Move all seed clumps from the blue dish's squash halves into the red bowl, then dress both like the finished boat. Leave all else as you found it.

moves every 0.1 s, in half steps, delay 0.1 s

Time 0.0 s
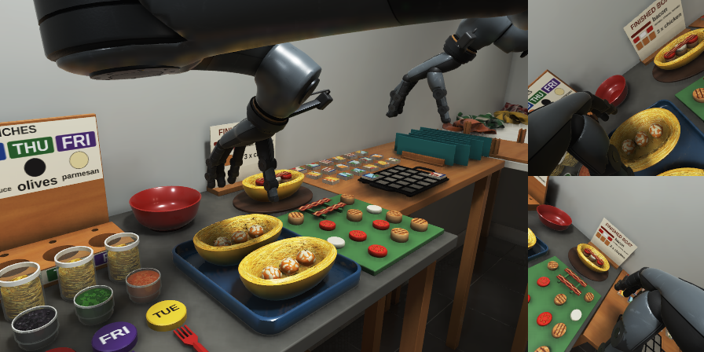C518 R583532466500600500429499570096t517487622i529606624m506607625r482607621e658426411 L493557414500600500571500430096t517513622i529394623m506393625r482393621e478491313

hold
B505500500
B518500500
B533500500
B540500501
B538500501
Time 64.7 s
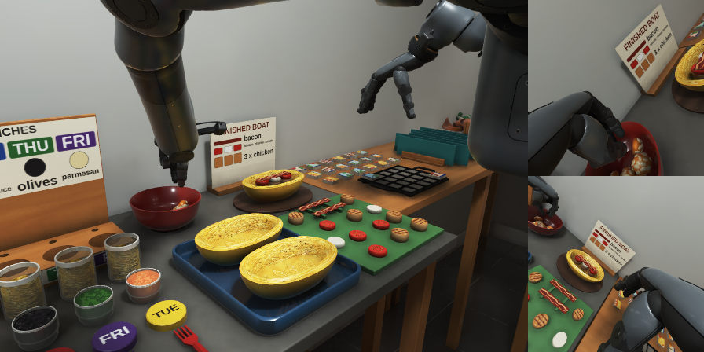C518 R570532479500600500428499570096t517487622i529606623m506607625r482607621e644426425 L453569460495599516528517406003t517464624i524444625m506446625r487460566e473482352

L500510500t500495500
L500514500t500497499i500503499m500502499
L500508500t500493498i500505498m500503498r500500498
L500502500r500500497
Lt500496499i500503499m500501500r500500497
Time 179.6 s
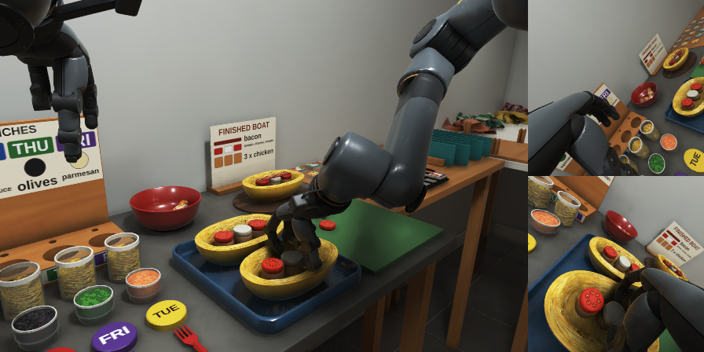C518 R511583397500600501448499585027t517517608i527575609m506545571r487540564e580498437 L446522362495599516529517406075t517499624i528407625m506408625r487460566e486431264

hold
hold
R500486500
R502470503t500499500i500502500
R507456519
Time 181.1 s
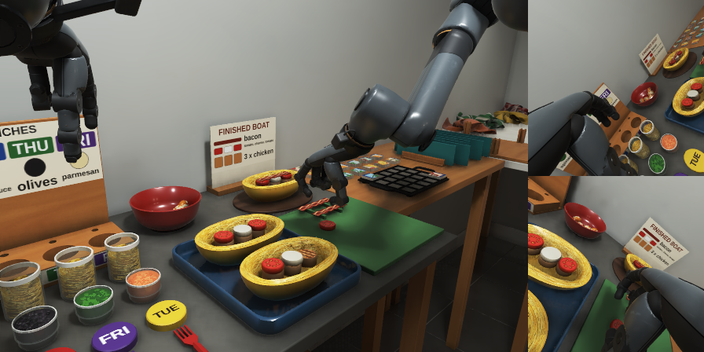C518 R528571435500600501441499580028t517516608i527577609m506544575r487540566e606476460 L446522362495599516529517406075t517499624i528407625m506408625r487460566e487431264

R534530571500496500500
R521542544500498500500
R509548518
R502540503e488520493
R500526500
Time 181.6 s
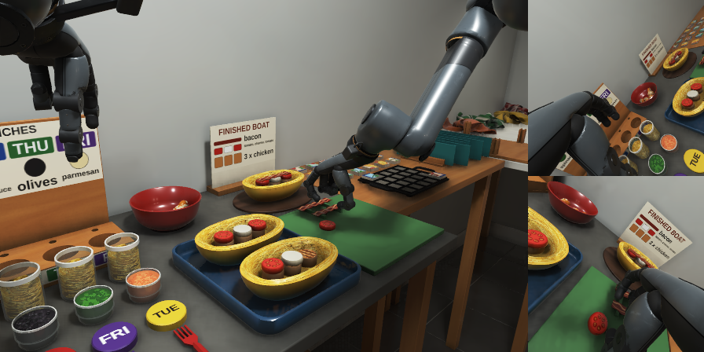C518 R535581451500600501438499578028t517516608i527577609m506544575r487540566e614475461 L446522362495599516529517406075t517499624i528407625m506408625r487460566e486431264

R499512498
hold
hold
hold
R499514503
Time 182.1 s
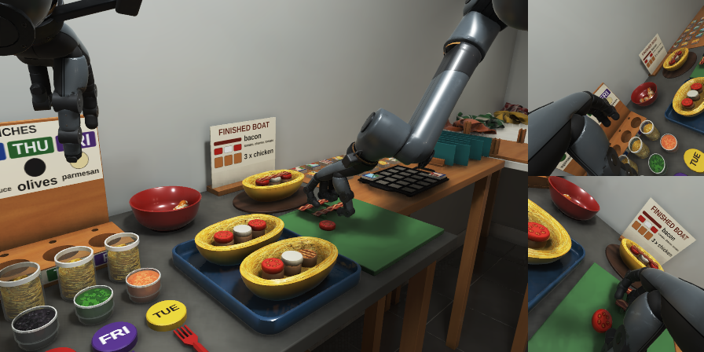C518 R535583451499600501438499578028t517516608i527577609m506544575r487540566e613477460 L446522362495599516529517406075t517499624i528407625m506408625r487460566e486431264

R499528503500498500500
R498536501
R500536500
R500528500
R502518499
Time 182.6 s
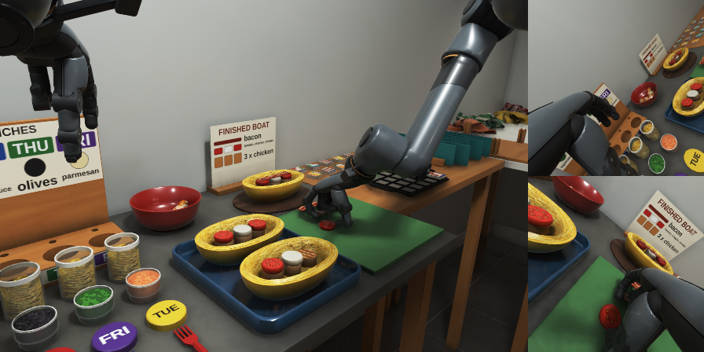C518 R535591451500600501437499578028t517516608i527577609m506544575r487540566e611482458 L446522362495599516529517406075t517499624i528407625m506408625r487460566e486431264

R502508499
R499502498
hold
Rt500505500i500495500
hold
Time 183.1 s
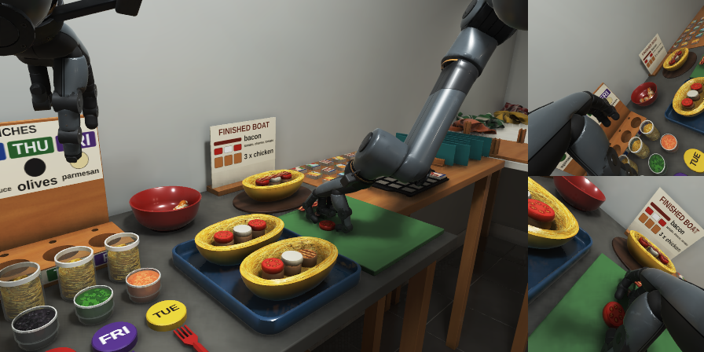C518 R535593451499600501437499578028t517516608i527577609m506544575r487540566e611483457 L446522362495599516529517406075t517499624i528407625m506408625r487460566e486431264

Rt500505500i500495500
Ri500495500
Rt500502500i500495500
Rt500498499i500499499
Rt500501499i500498499m500500499r500500499
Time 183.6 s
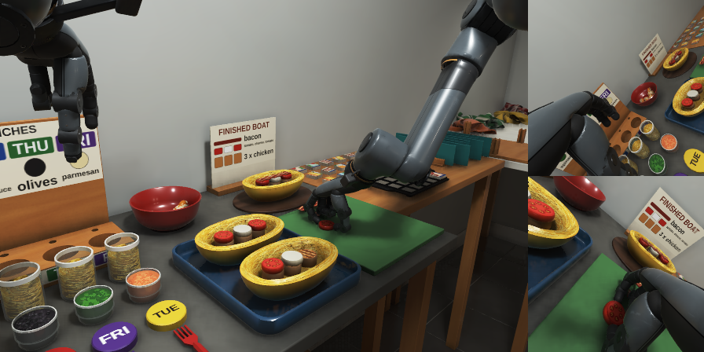C518 R535593451499600501437499578020t517521608i526570609m506544575r487540566e611483457 L446522362495599516529517406075t517499624i528407625m506408625r487460566e486431264

Rt500503499i500497498m500500497r500500497
hold
Rt501505499i500495499m500500497r500500497
Rm500500497r500500497
Rm500500497r500500497
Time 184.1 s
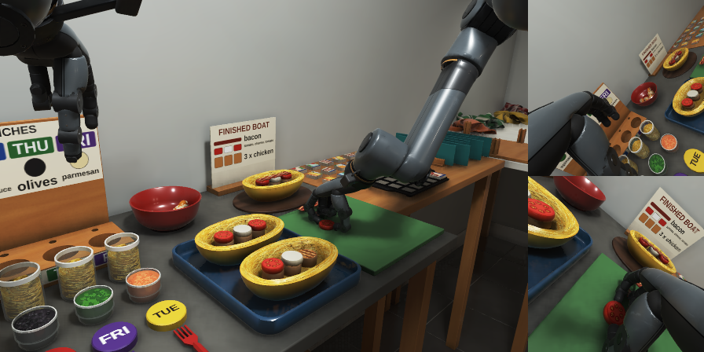C518 R535593451499600501437499578018t517522607i526569608m506544571r487540563e611483457 L446522362495599516529517406075t517499624i528407625m506408625r487460566e486431264

Ri500495499m500500497r500500497
R500492500t500504499m500500497r500500497
R500478500m500500497e501482509
R500456500e505466516
R501430502m500500497r500501499e517452520
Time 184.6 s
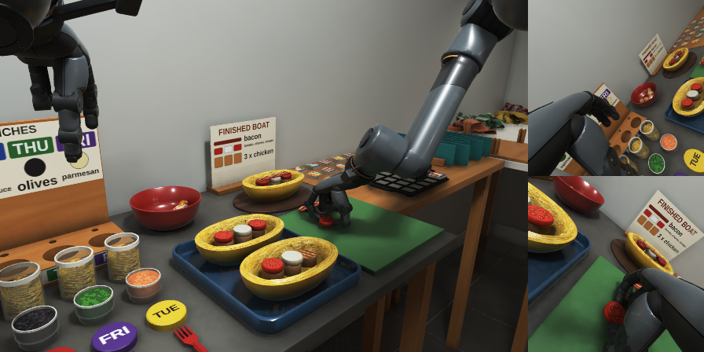C518 R535590451499600501437499578016t517523607i526568609m506544566r487540558e611482458 L446522362495599516529517406075t517499624i528407625m506408625r487460566e486431264

R494418487500502500500e514452517
R485422462499504498500e498466511
R477444434499506498500m500501499r500501499e478494502
R470472415500508500500e457522492
R464490402500510500500e440542481
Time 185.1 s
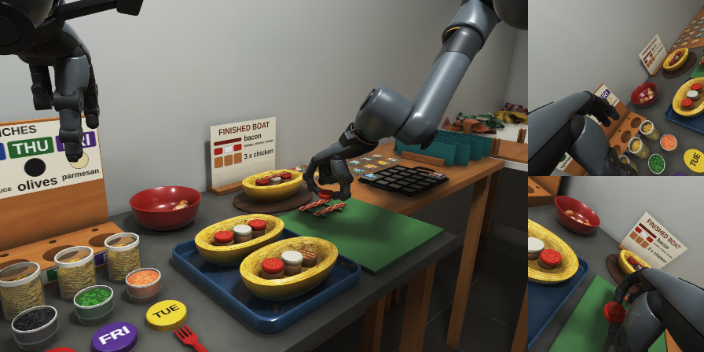C518 R532572441500600501440499580015t517524607i526568609m506544564r487542557e612473462 L446522362495599516529517406075t517499624i528407625m506408625r487460566e486431264

R464498402500510500500e435550473
R466500403500508500500e436550467
R468502404500508500500e436550460
R471502417500506500500t501504499i500494498r500501499e445544459
R476504432e455536462
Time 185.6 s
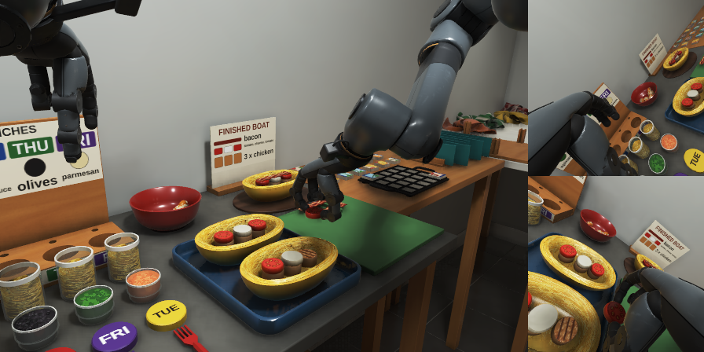C518 R522571414499600501447499585015t517524607i526567609m506545563r487542557e595486454 L446522362495599516529517406075t517499624i528407625m506408625r487460566e487431264

R482506450500502500500e467526471
R490510469
R495508484
hold
hold
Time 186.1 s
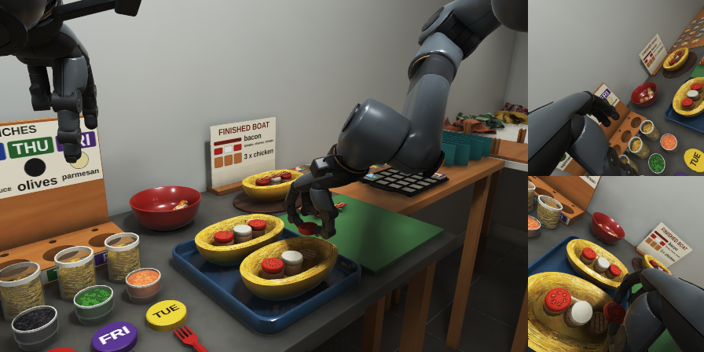C518 R519573404500600501448499586015t517525607i526566609m506545563r486543556e587492447 L446522362495599516529517406075t517499624i528407625m506408625r487460566e487431264

R500500500
hold
R500508500
R500522500
R500532500
R500536500
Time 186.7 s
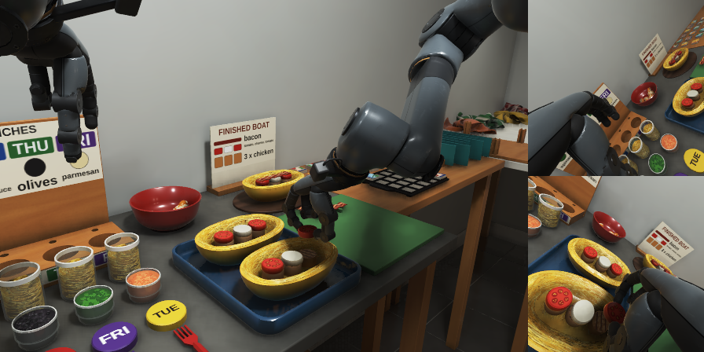C518 R519574404500600501448499585015t517525607i526566609m506545563r486543556e587493446 L446522362495599516529517406075t517499624i528407625m506408625r487460566e487431264

R500532500
R500524500e495504492
R501514502t501502499i500498499
R500504500t501500500i500499500
Rt500499500i500501500
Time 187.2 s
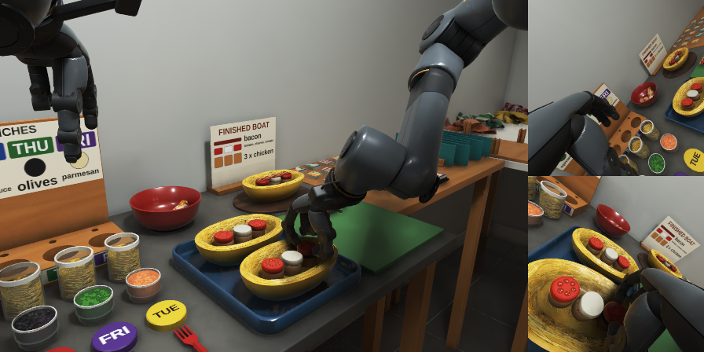C518 R518583404500600501448499586015t517525607i526567609m506545563r486543556e586496443 L446522362495599516529517406075t517499624i528407625m506408625r487460566e486431264

Rt500498500i500501500
Rt499497500i500502499
Rt500497500i500502500
Rt500493501i501507500m500499504r500499504
Rt500495500m500500506r500497506
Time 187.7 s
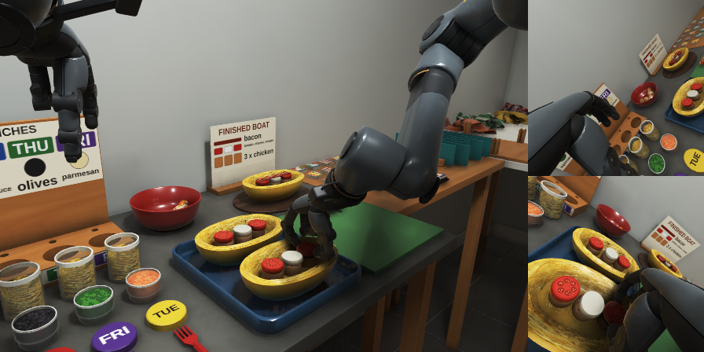C518 R519583404500600501448499585019t517521608i526569609m506545563r486543556e586496443 L446522362495599516529517406075t517499624i528407625m506408625r487460566e486431264

Rt500498500i500504500m500501507r500498507
Rm500500506r500499506
Rm500499505r500500504
Rm500499504r500500503
hold
